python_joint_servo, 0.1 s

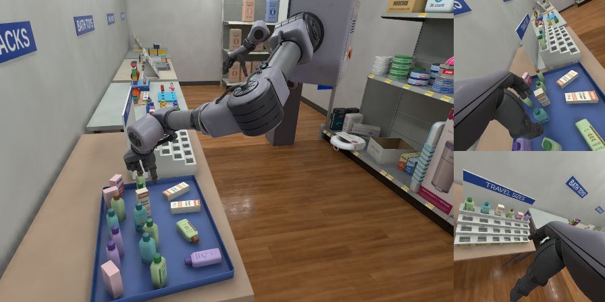R joints 23 37 132 -142 110 -155, 432 -248 468, 0 0 -100, 100 0 0, 96, tips 15 -12 123, 26 105 124, 5 106 125, -16 106 122, -40 102 103. L joints -24 71 108 82 -38 -14, 401 465 261, -5 -12 -99, -91 42 0, 63, tips 15 -8 124, 24 -87 126, 5 -86 125, -11 -40 66, -27 -38 60. Torso joints 756. Base. Camera -162 1063 742, 39 -81 -44, -90 -44 3
right.servo_j([0.410, 0.645, 2.298, -2.470, 1.920, -2.702])
right.gripper.move(0.096)
right.move_thumb(0.015, -0.012, 0.123)
right.move_index(0.026, 0.105, 0.124)
right.move_middle(0.005, 0.106, 0.125)
right.move_ring(-0.016, 0.106, 0.122)
right.move_little(-0.040, 0.102, 0.103)
left.servo_j([-0.411, 1.242, 1.882, 1.426, -0.662, -0.252])
left.gripper.move(0.063)
left.move_thumb(0.015, -0.008, 0.124)
left.move_index(0.024, -0.087, 0.126)
left.move_middle(0.005, -0.086, 0.125)
left.move_ring(-0.011, -0.040, 0.066)
left.move_little(-0.027, -0.038, 0.060)
torso.move(0.756)
base.move(0.000, 0.000, 0.000)

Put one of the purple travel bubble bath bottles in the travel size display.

left.servo_j([-0.439, 1.254, 1.871, 1.476, -0.638, -0.307])
left.gripper.move(0.064)
left.move_thumb(0.015, -0.007, 0.124)
left.move_index(0.024, -0.086, 0.125)
left.move_little(-0.027, -0.038, 0.059)
